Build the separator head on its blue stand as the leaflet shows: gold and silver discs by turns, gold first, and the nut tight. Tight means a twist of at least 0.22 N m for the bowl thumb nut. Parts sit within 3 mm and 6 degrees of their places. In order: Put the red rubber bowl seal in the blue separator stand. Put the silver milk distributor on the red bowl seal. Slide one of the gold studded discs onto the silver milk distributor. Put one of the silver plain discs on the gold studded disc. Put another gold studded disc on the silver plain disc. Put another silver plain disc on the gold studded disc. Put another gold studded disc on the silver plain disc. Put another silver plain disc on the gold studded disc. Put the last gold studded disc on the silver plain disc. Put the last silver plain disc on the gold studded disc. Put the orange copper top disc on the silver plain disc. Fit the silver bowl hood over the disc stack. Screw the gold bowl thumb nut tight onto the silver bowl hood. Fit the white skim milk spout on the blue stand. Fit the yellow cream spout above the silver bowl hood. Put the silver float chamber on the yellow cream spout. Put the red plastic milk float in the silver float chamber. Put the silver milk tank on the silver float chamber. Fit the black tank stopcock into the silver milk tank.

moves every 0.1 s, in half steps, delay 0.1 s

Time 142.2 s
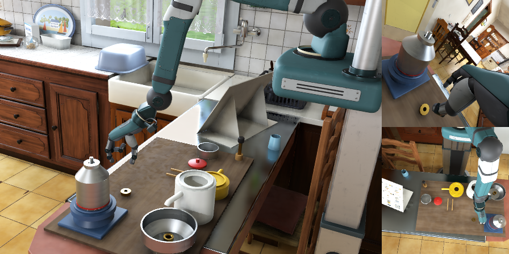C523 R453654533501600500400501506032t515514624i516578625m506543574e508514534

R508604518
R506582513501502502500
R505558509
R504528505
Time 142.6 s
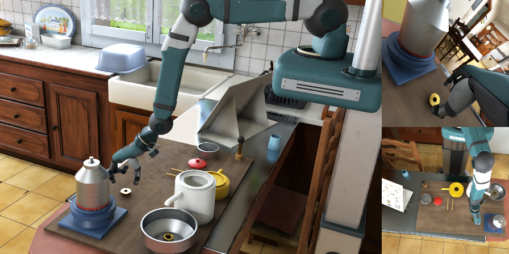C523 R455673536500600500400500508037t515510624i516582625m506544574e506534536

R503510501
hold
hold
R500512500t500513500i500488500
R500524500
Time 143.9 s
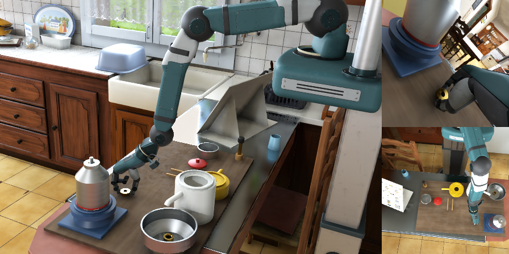C523 R455682537500600500400500508016t515524624i516568625m506544572e507544536

Rm500500497
Rm500500497
Rm500500497
hold
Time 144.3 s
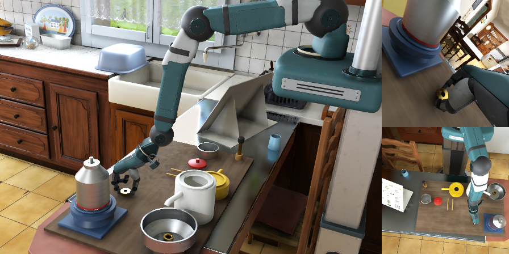C523 R455682537500600500400500508016t515525624i515567625m506544568e507544536

R500500500m500500497
R500492500
R497478497
R492452490500498500500m500500497
R487430481500496500500
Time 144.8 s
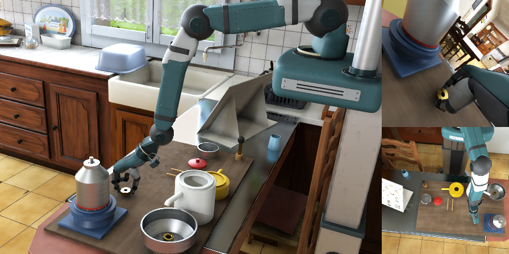C523 R455680537500600500400500508016t515525624i515567625m506544566e507543536

R484410470500494500500
R480400465499492498500m500501499
R479394461499492498500
R477392457500492500500
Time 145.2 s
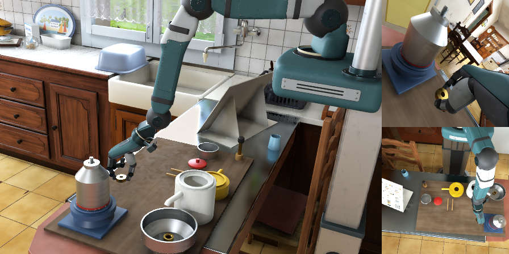C523 R451661530500600500400500503016t515525624i515567625m506544563e507522532

R477394455500492500500
R474396452499490498500
R470402447499490498500
R467410437500488500500
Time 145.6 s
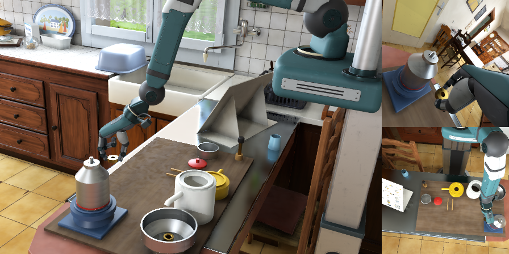C523 R447642523500600500400500498016t515525624i515567625m506545563e510508528

R461432427500486500500
R459454419500486500500
R464482430500488500500
R473500450500492500500t500512498
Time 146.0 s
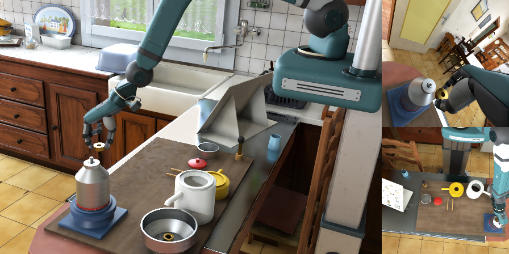C523 R440627509500600500401500489016t515525624i515567625m506545563e513500521

R487506473
R496502489
hold
R500500500
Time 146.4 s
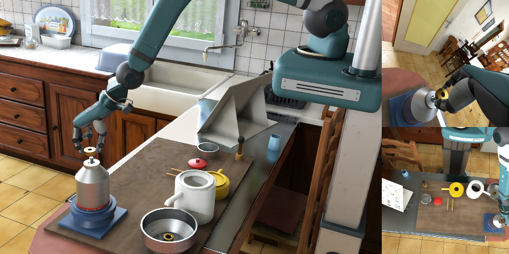C523 R436628502500600500401500485016t515524624i515567625m506545563e513502517

R500502500500500500500
R501510497
R503520497
R501524497
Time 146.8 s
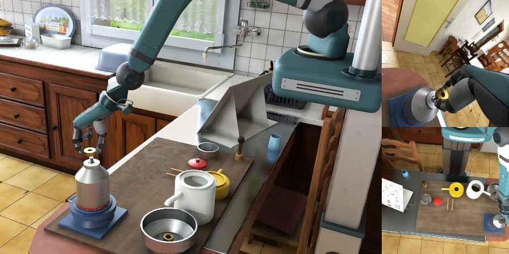C523 R436628502500600500401500485016t515524624i515567625m506545563e513503517

R500520500
hold
R503514501
hold
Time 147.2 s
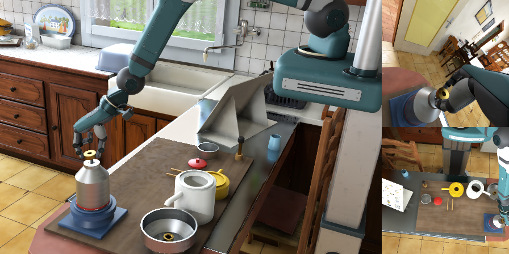C523 R436631501500600500401500485016t515524624i515567625m506545563e512505517

hold
Rt501510498i501490498m500500501
Rt500500499i500500499m500500502
Rt500495500i501505500m500500503
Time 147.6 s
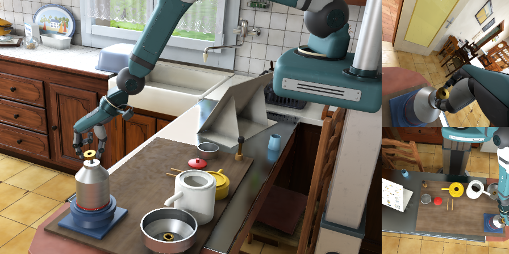C523 R436631501500600500401500485016t515524624i515567625m506545563e512505517

Rt495496500i505504500
Rt488500500i511500500m500500502
R500498500t483506500i516494500m500500502
Rt484509500i515492500
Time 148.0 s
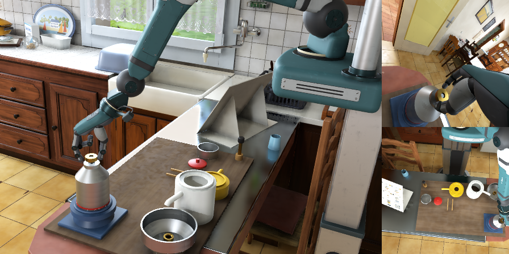C523 R436633501500600500401500485023t510520624i520571625m506545566e511506517

Rt492510500i507491500m500500502
Rt502511500i499490499
Rt509513499i493488497
Rt512510500
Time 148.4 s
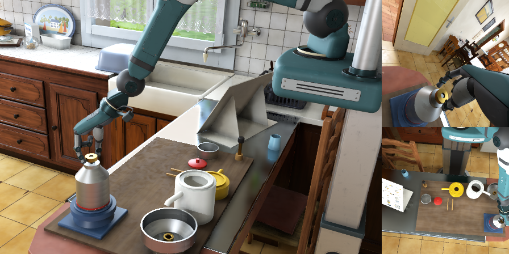C523 R437633501500600500401500485009t495529625i532561625m506545568e511506517

Ri495493498m500500501
Rt512508500i495494498
Rt513508499i494494497
Rt513509498i493494497
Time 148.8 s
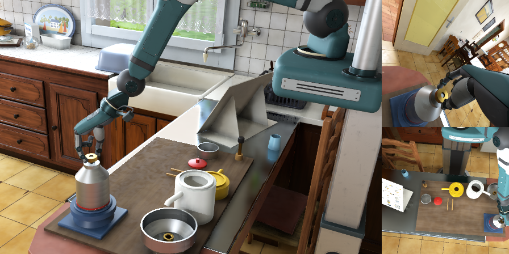C523 R437633502500600500401500485008t499529625i529559625m506545569e511506517

Rt514509498i492494497
Rt514510497i492493497
Rt514512497i493493497
Rt512513497i495491497
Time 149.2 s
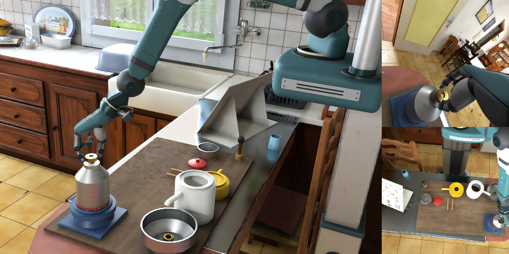C523 R437633502500600500401500485015t506524625i522564625m506545569e511506517

Rt506501500i496502500
Rt504499500i498504500
Rt502497499i499506500
Rt499498500i502505500
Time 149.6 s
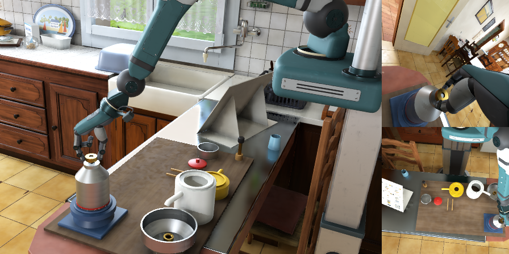C523 R437633501500600500401500485019t512522625i515567625m506545569e511506517

Rt492500500i508502500
Rt486505500i515496500
Rt484509500i517492500
Rt489510500i511491500
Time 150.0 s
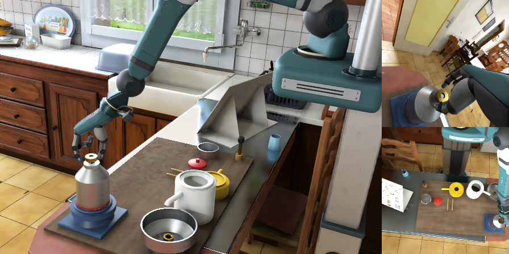C523 R436632501500600500401500485022t506520625i523571625m506545569e511506517

Rt498511500i502490499m500500501
Rt507513499i495488498
Rt510514499i492488497
Rt511509500i494493498
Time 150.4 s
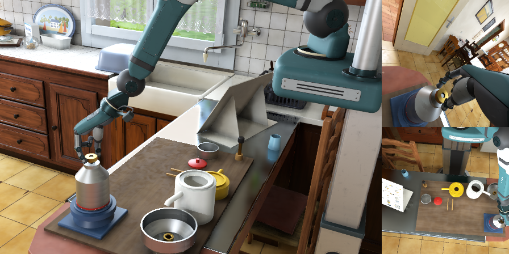C523 R437633502500600500401500485007t497529625i531559625m506545570e511506517

Rt511508500
Rt512508499i495494497
Rt513509498i494494497
Rt513510498i492495497
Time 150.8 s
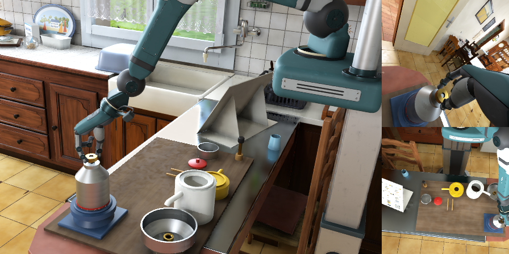C523 R437633501500600500401500485009t500527625i529559625m506545570e511506517

Rt513511497i492494497
Rt513512497i493493497
Rt512513497i494492497
hold
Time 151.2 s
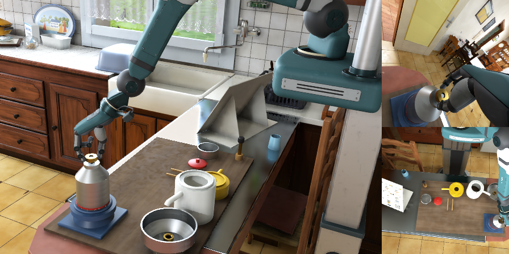C523 R437633501500600500401500485016t508523625i521564625m506545570e511506517

Rt504501499i496503500
Rt502498499i499506500
Rt500498499i500506500
Rt495499500i506504500
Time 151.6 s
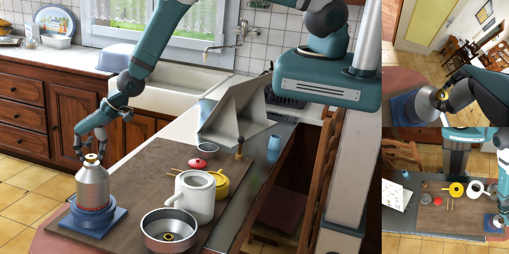C523 R437633501500600500401500485020t513521625i515567625m506545570e511506517

Rt488503500i512499500
Rt483508500i516493500
Rt485510499i513492500
Rt494511500i506491500
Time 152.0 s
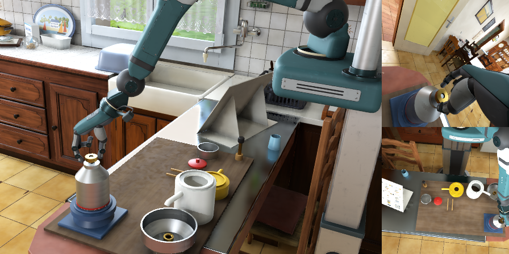C523 R436632501500600500401500485020t503522625i526569625m506545570e511506517

Rt504512500i498489499
Rt510513500i493487498
Rt512509500i494491497
Rt511508500
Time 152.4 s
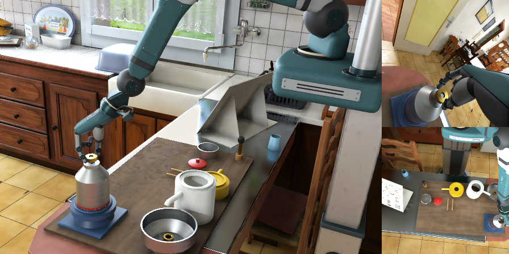C523 R437632502500600500401500485006t497530625i531558625m506545570e511506517

Rt511508499i494494497
Rt512508499i493494497
Rt514508498i493495497
Rt515509498i493494497
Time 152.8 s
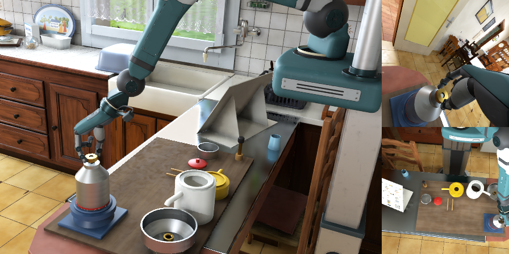C523 R437633502500600500401500485009t500528625i528561625m506545570e511506517

Rt515511497i493493497
Rt514512497i493492497
Rt512513497i494491497
Rt506501500i495502500
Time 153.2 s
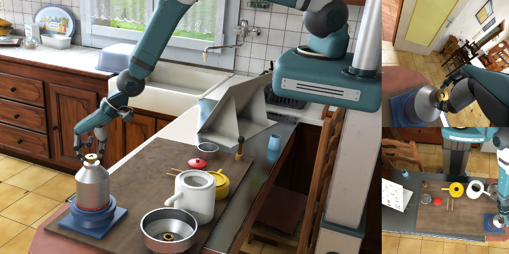C523 R437633502500600500401500485017t508523625i519565625m506545570e511506517

Rt504499499i498505500
Rt502498499i500506500
Rt499499500i504504500
Rt491501500i510500500
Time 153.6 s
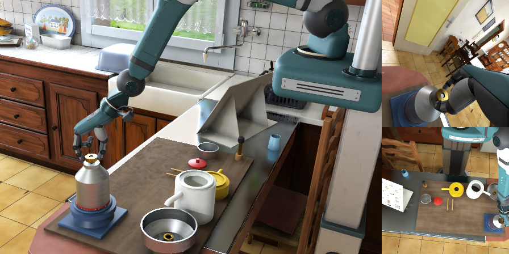C523 R437633501500600500401500485022t514520624i515569625m506545570e511506517

Rt484506500i515495500
Rt483509500i516492500
Rt490510500i509491500
Rt500512500i501490499
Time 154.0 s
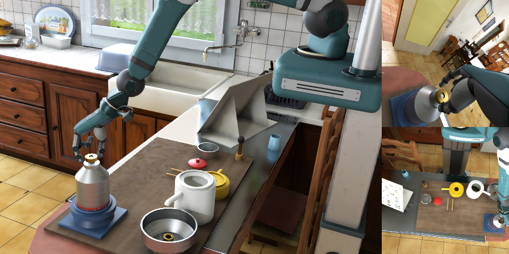C523 R436632501500600500401500485018t500523625i530567625m506545570e511506517

Rt508513500i494488498
Rt510513499i492488497
Rt511509500i494493498
Rt511508499
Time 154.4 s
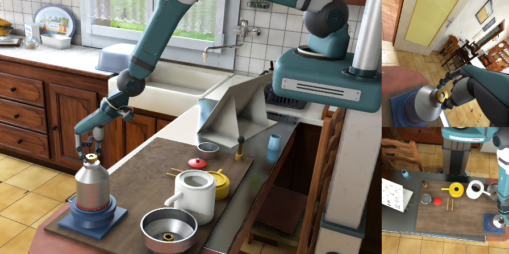C523 R437632502500600500401500485006t498530625i530558625m506545570e511506517

Rt512508499i494494497
Rt513509498i493495497
Rt514509498i493495497
Rt514510498i493494497
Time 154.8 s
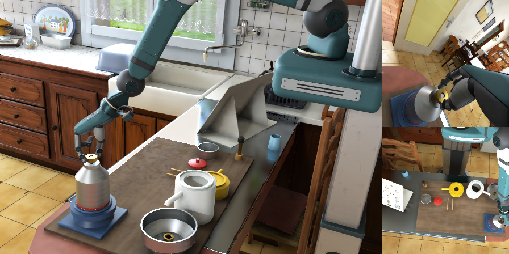C523 R437633501500600500401500485011t501527625i526561625m506545570e511506517

Rt514512497i494492497
Rt513513497i494492497
hold
Rt505500499i497504500
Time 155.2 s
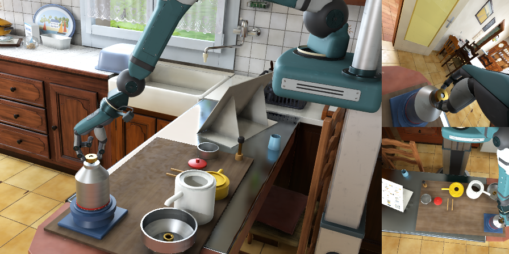C523 R436633502500600500401500485017t510523625i518565625m506545570e511506517

Rt503497499i499506500
Rt500497499i501506500
R500500500t494500500i507503500
Rt486504500i513497500
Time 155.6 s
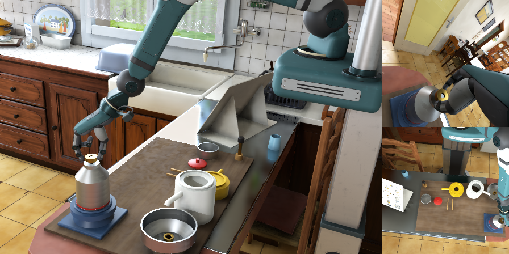C523 R436632501500600500401500485022t514520624i515570625m506545570e511506517

Rt483508500i517492500
Rt487510500i512491500
Rt496511500i504491499
Rt505512500i496489498
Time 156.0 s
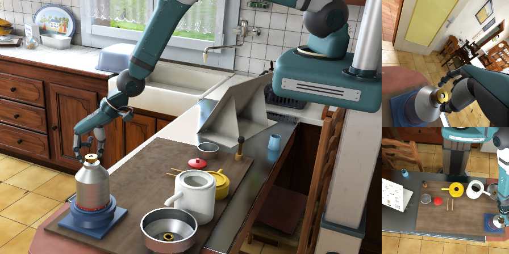C523 R437633501500600500401500485013t496526624i533564625m506545570e511506517

Rt510514499i493488497
Rt511509500i494492498
Rt511508500
Rt512508500i494494498
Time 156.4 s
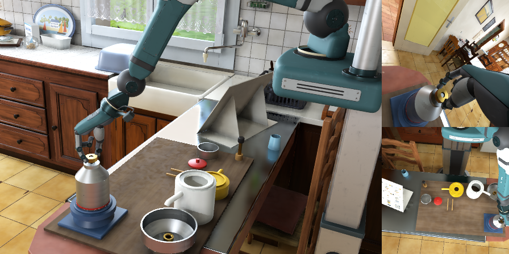C523 R437633502500600500401500485006t498530624i530558625m506545570e511506517

Rt513509499i494494498
Rt514509498i493495497
Rt514510497i492494497
Rt514511497i493493497
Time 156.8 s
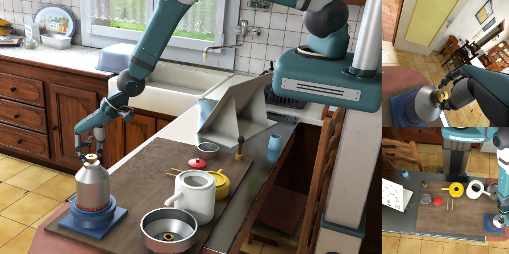C523 R437633502500600500401500485012t502526625i526561625m506545570e511506517

Rt513512497i494492497
Ri496491497
Rt505501499i496503500
Rt503498499i498506500
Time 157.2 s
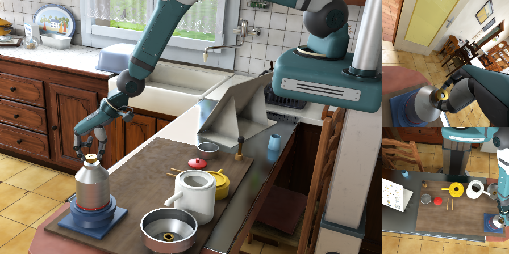C523 R437633502500600500401500485017t511523625i517565625m506545570e511506517

Rt502497499i499506500
Rt497499500i504504500
Rt489502500i511499500
Rt483507500i516494500
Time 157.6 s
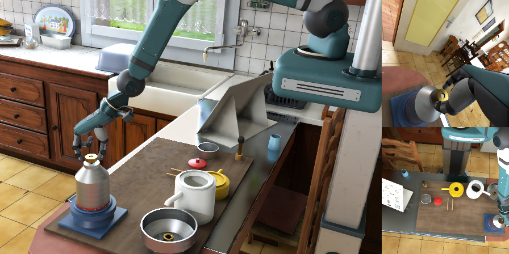C523 R437633501500600500401500485023t514520624i516571625m506545570e511506517

Rt484509500i515492500
Rt492510500i507491500
Rt502511500i499490499
Rt509513499i493488497
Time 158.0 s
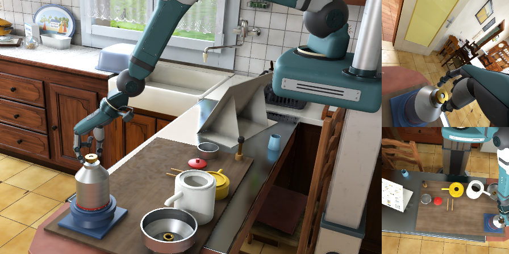C523 R437633501500600500401500485012t495527625i533564625m506545570e511506517

Rt512510500
R497500499i495493498
Rt511508500i494494498
Rt512509499
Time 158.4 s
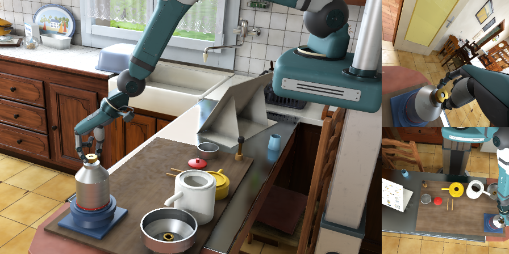C523 R437633502500600500401500485007t498529625i530559625m506545570e511506517

Rt513509498i493494497
Rt514510498i493494497
Rt514511497i492494497
Rt513513497i493493497
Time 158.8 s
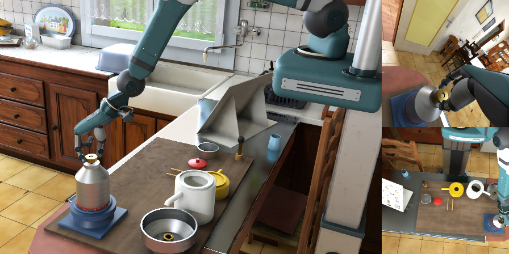C523 R437633501500600500401500485014t504525625i525562625m506545570e511506517

Rt512514497i495491497
Rt506502499i496502500
Rt503499499i497504500
Rt502497499i499506500
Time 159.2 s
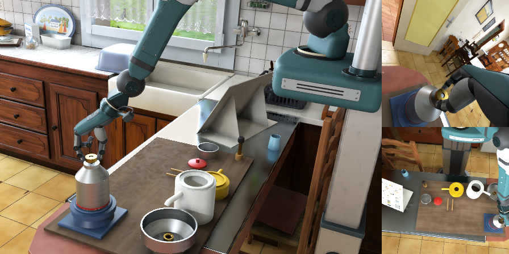C523 R437633502500600500401500485018t513522625i516566625m506545570e511506517

Rt500498500i502505500
Rt492501500i508502500
Rt485505500i514496500
Rt483509500i516492500
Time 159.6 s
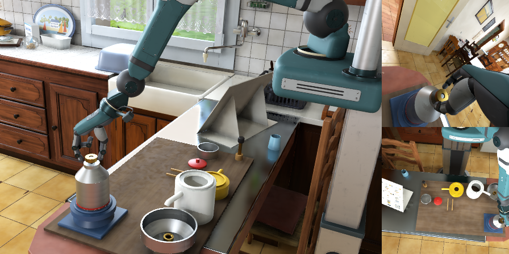C523 R436633501500600500401500485024t512519625i518571625m506545570e511506517

Rt489510500i511491500
Rt498511500i502490499
Rt507513500i495488498
Rt510514499i492488497
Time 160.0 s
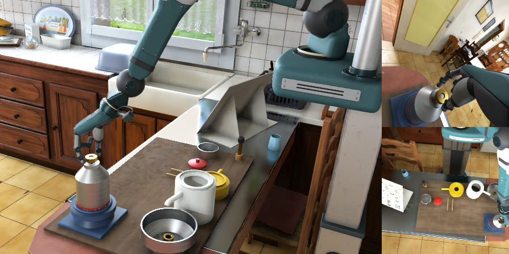C523 R437633501500600500401500485009t496529625i532560625m506545570e511506517

Rt512509500i495493498
Ri495494497
Rt512508499i494494497
Rt513509498i493494497
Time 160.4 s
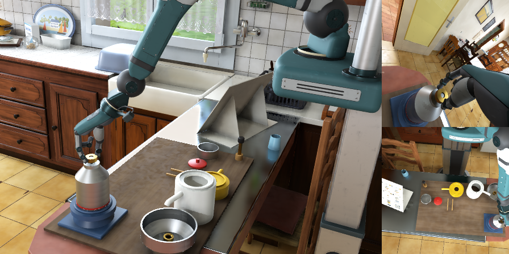C523 R437633502500600500401500485008t499529625i529559625m506545570e511506517

Rt514509498i493494497
Rt514510497i493494497
Rt514512497i493493497
Rt513513497i494492497
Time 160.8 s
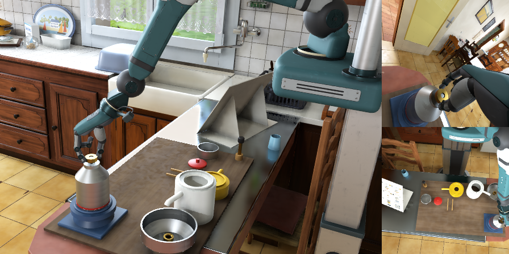C523 R436633501500600500401500485014t504524625i523563625m506545570e511506517

Rt511514497i496491497
Rt505501499i497503500
Rt503498499i499506500
Rt501498499
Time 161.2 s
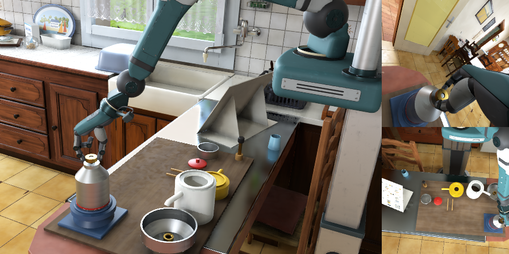C523 R437633501500600500401500485018t513522625i516566625m506545570e511506517

Rt495499500i505503500
Rt487503500i512498500
Rt483507500i517493500
Rt485510500i514492500
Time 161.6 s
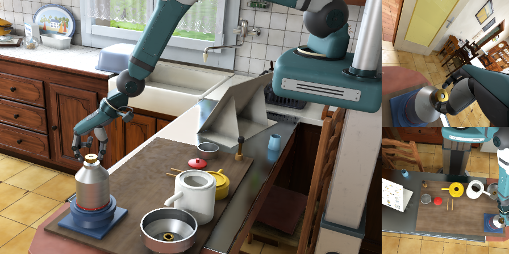C523 R436633501500600500401500485023t509520624i520571625m506545570e511506517

Rt494510500i506491500
Rt504512500i497489499
Rt510513499i493487497
Rt512510500i493491497
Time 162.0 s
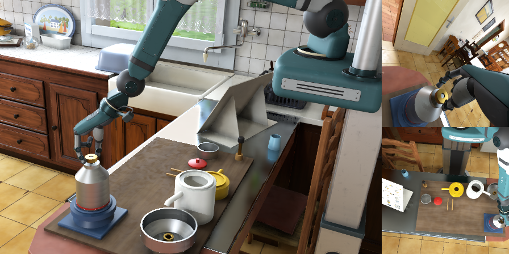C523 R437633501500600500401500485008t496529625i533560625m506545570e511506517

Rt511508500
Rt511508500i494494498
Rt512508499i494495497
Rt513509498i493495497
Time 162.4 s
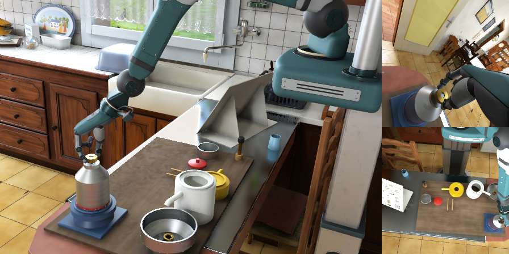C523 R437633502500600500401500485008t499528625i529559625m506545570e511506517

Rt514509498i492494497
Rt514510497i492493497
Rt514512497i494492497
Ri496491497
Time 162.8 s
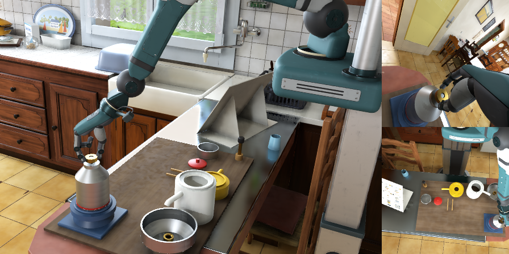C523 R436633501500600500401500485015t506524625i521564625m506545570e511506517

Rt506501500i497502500
Rt504499499i498505500
Rt502497499i499506500
R500500500t498498499i503504500
